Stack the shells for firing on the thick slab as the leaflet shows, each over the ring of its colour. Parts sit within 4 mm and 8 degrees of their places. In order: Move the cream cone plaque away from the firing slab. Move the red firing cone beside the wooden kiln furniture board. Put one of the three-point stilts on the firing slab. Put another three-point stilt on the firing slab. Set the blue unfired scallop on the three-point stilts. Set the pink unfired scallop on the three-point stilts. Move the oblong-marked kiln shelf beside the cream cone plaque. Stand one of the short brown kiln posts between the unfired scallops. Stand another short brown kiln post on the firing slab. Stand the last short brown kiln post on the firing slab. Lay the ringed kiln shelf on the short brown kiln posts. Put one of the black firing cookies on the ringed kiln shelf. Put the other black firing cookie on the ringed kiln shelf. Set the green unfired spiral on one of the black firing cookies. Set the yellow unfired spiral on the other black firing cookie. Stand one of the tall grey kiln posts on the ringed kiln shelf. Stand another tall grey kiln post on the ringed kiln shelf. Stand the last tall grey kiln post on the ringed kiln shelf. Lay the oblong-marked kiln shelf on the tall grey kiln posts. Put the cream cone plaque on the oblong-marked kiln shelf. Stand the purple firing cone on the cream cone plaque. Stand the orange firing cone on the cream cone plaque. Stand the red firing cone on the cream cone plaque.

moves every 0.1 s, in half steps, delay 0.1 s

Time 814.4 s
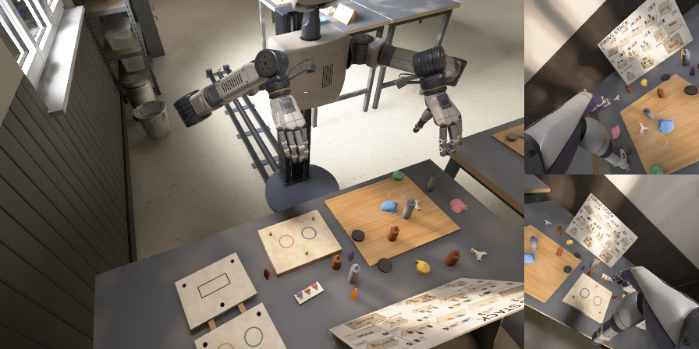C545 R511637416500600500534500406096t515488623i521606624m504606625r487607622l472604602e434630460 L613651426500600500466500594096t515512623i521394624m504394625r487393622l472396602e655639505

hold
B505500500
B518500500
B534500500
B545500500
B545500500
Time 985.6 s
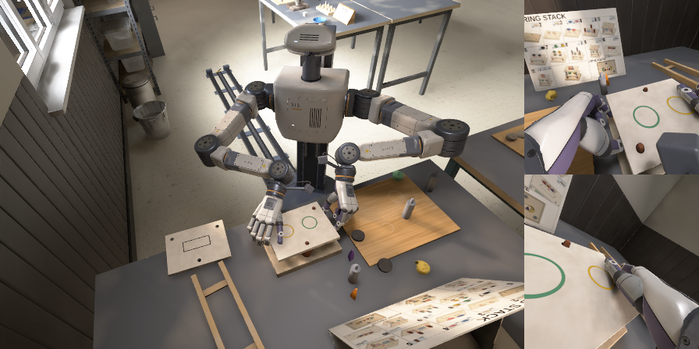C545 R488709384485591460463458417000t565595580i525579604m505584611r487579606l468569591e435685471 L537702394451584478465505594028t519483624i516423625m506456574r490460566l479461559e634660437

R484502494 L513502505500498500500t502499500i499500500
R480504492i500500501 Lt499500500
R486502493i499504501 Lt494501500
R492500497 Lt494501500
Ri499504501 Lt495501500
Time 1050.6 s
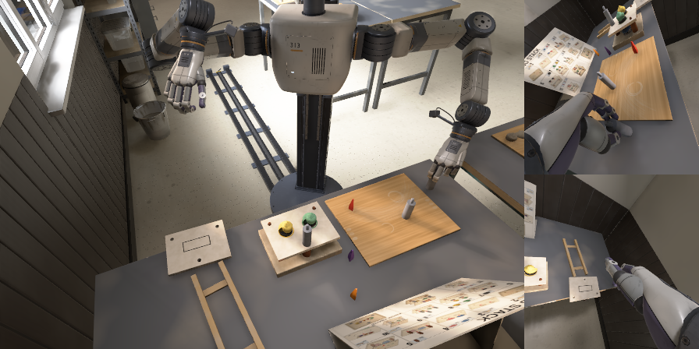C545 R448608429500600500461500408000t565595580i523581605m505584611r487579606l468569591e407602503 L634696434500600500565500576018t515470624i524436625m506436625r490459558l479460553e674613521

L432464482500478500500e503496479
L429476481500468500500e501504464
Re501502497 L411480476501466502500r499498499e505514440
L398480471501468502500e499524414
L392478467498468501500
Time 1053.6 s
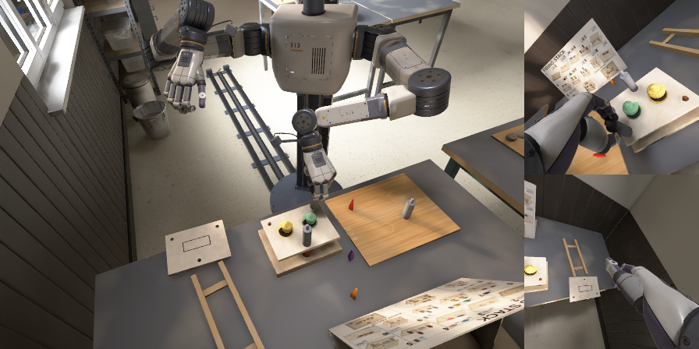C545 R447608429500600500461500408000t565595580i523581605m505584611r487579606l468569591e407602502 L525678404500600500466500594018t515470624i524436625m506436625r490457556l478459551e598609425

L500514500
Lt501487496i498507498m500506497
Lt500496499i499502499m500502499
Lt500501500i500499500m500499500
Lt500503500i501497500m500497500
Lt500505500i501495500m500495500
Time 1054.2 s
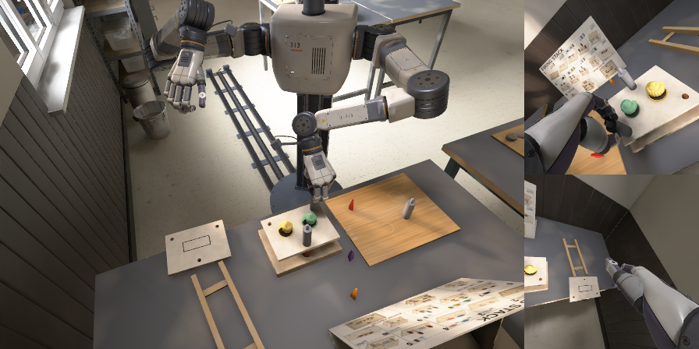C545 R447608429500600500461500408000t565595580i523581605m505584611r487579606l468569591e407602502 L526680404500600500466500594020t515471624i524435625m506436625r490457556l478459551e597611424

Lt500507500i500493500m500493500r500502504l500500503
Li500495501r500501504l500501503
Lt500503501r500502507l501502506
Lr500500504l500501503
Li499500500
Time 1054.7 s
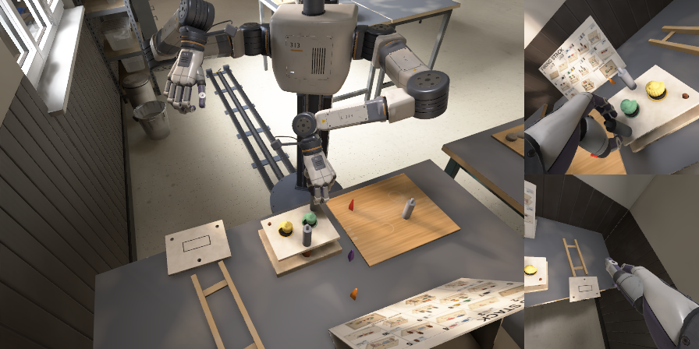C545 R447608429500600500461500408000t565595580i523581605m505584611r487579606l468569591e407602502 L526680405500600500466500594035t515478624i524428625m506428625r490458560l478460554e597611424

Lr500500502l500500502
Lr500500502
Lr500500502
Lr500500502l501500502
L503490501t500502500i500499500m500499501e504488500
L506474499r500501501e512478501
L527462501m500499500r500501501e533472504
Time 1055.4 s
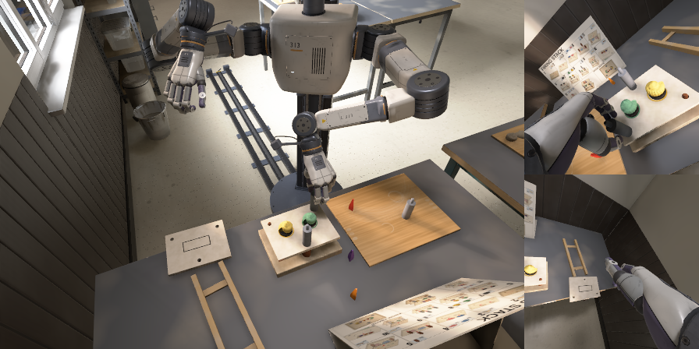C545 R447608429500600500461500408000t565595580i523581605m505584611r487579606l468569591e407602502 L526680405500600500467500594036t515478625i523428626m506428625r490459565l478461559e598610424

L558462501i500499500e561474511
L587472501
L605494501
L612508502
L612516502e606504543
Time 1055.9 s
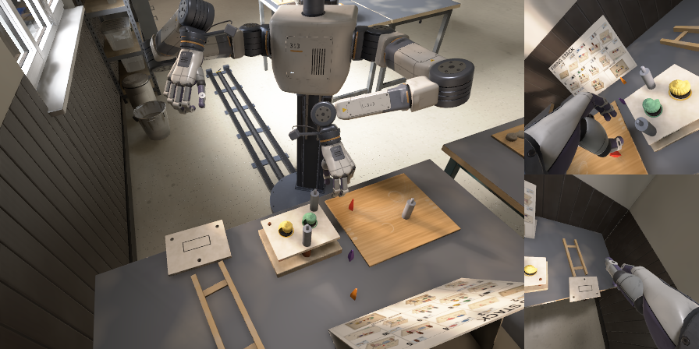C545 R447608429500600500461500408000t565595580i523581605m505584611r487579606l468569591e407602502 L541673405500600499467500594038t515480625i523427626m506427625r490460566l479460559e614605428

L612518502e604502551
L609516501e601504559
L609516501e601512567
L612516502e598510575
L612518502
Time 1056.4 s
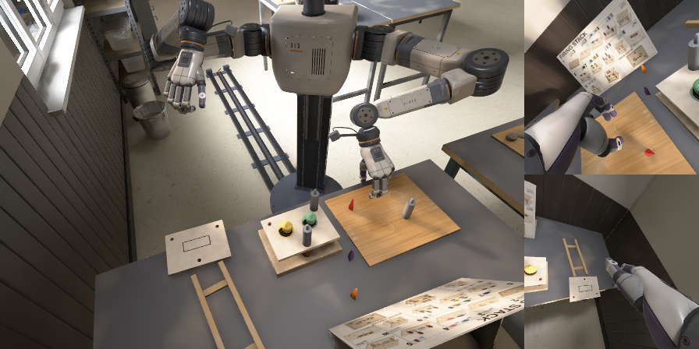C545 R447608429500600500461500408000t565595580i523581605m505584611r487579606l468569591e407602502 L569677405500600500467500594038t515480625i523427626m506427625r490460566l479460559e641607441

L612518502
L607522502
L600524501
L580530500
L551534500
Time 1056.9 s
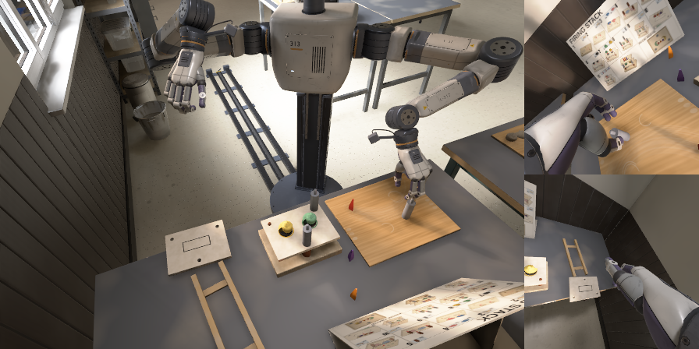C545 R448608429500600500461500408000t565595580i523581605m505584611r487579606l468569591e406601503 L596682405500600500467500594038t515480625i523427626m506427625r490460566l479460559e661610463

L525528501
hold
hold
hold
hold
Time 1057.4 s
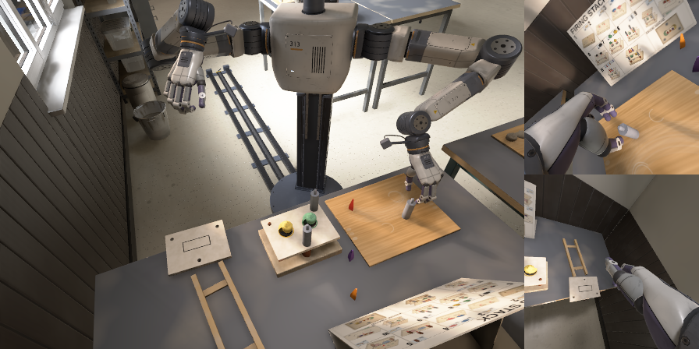C545 R447608429500600500461500408000t565595580i523581605m505584611r487579606l468569591e406601503 L604687405500600500467500594038t515480625i523427626m506427625r490460566l479460559e665612468

L499514498
L497530499503500501500
L498542501
L500546500
L500542500
L500534500
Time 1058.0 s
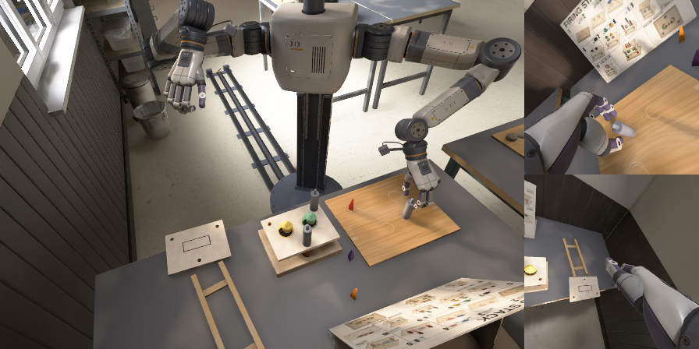C545 R447608429500600500461500408000t565595580i523581605m505584611r487579606l468569591e406601503 L603694405500600501467499594038t515480625i523427626m506427625r490460566l479460559e663613466

L500518500
L500508500
hold
Lt500493500i500506500m500506500
Lt500487500i500512500m500512500
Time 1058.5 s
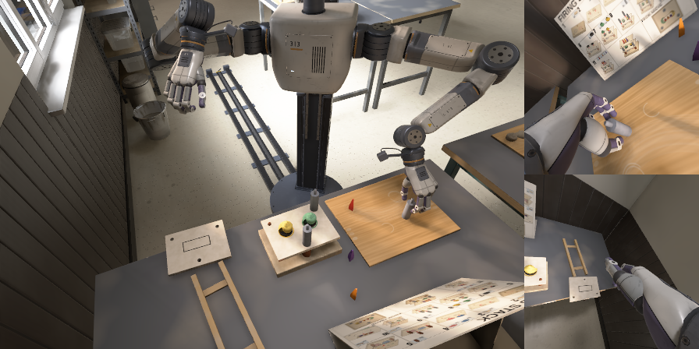C545 R447608429500600500461500408000t565595580i523581605m505584611r487579606l468569591e406601503 L603699405500600501467499594038t515480625i523427626m506427625r490460566l479460559e662614464

Li500512500m500512500
Lt500496499i500503499m500501499
Lt501490497i499504498m500503498r500500498l500500498
Lt502482494i499506497m500506497r500500497
Lt502481494i499509498m500509497l501500497
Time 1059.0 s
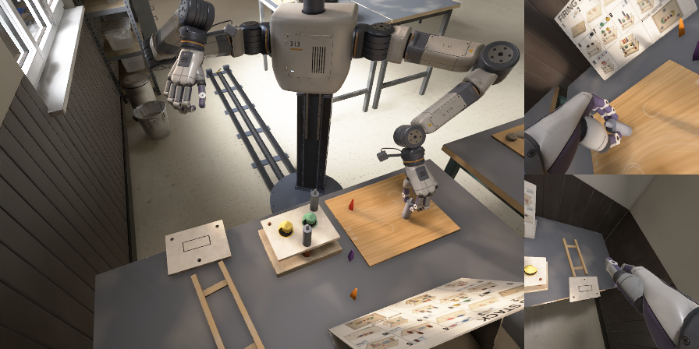C545 R447608429500600500461500408000t565595580i523581605m505584611r487579606l468569591e406601503 L603699405500600501467499594020t515470624i523435625m506435625r490460565l478460559e662614464

Lt501485495i499508498m500508497r500500497
Lr500500497l501499498
Ll501500498
Lm499508497r500500497l500500498
hold
L500488500r500499497l500500498
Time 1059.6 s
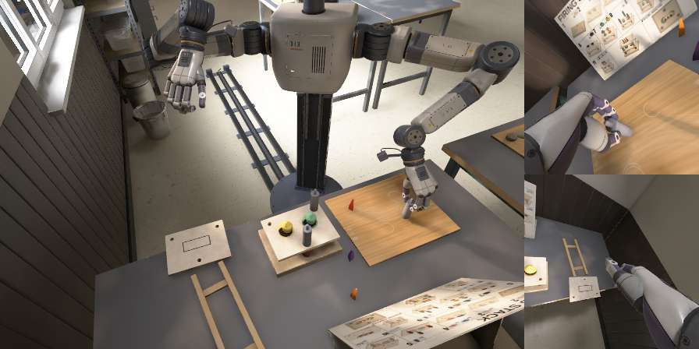C545 R447608429500600500461500408000t565595580i523581605m505584611r487579606l468569591e406601503 L603699405500600501467499594019t515469624i524436625m507435625r490460561l479460555e662614464

L500468500
L500438500i499509497r500499498l500499498
L500410500
L500392500t501483495m500509497r500499498
L500382500l500499499
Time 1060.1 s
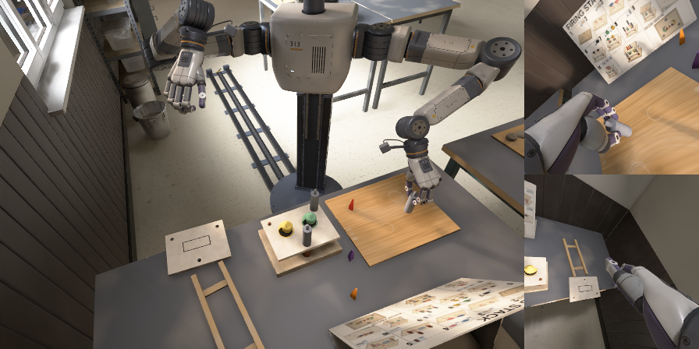C545 R448608429500600500461500408000t565595580i523581605m505584611r487579606l468569591e406601503 L603688405499600501467499594019t515469624i524436625m506435625r490459557l478459552e664612468

L486384498r500499499
Re501500502 L467390496t502482494r499498499e488474479
L438410492
L412438486
L391464485
